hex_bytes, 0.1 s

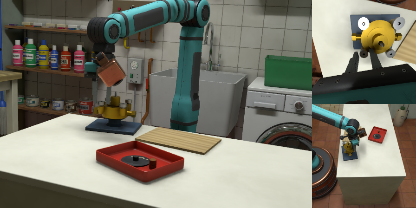R -164 249 1203, 0 100 0, 100 0 4, 31. Camera 351, 1 21 98, 100 -6 0

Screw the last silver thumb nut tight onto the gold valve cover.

8057FD800802800572B80
